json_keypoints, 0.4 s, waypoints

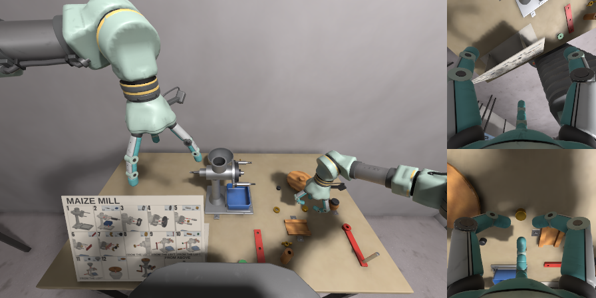R 505 -358 833, 0 0 -100, -87 50 0, 40, tips 0 -28 132, 24 14 133, -24 14 133. L 398 147 1200, 0 0 -100, 0 -100 0, 142, tips 0 82 147, 71 -41 147, -71 -41 147. Base. Camera 111 0 1469, 76 1 -65, 1 -100 0
{"right": {"points": [504.9, -357.6, 953.2, 530.6, -372.5, 833.2, 478.7, -342.8, 833.3], "thumb": [0.0, -27.9, 132.1], "index": [24.1, 13.8, 132.6], "middle": [-24.4, 14.0, 132.5]}, "left": {"points": [398.6, 146.5, 1319.5, 398.5, 65.6, 1199.4, 398.4, 227.7, 1199.6], "thumb": [0.0, 82.0, 146.6], "index": [71.1, -41.0, 146.5], "middle": [-71.1, -41.0, 146.5]}, "base": [0.0, 0.0, 0.000]}

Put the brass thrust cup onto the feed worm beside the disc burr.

{"right": {"points": [506.1, -356.9, 899.7, 532.2, -371.9, 779.7, 480.5, -341.8, 779.7], "thumb": [0.0, -27.8, 132.1], "index": [23.7, 13.6, 132.5], "middle": [-24.5, 14.0, 132.4]}, "left": {"points": [398.7, 146.7, 1319.5, 398.5, 65.7, 1199.4, 398.4, 227.8, 1199.5]}, "base": [0.0, -0.1, 0.000]}
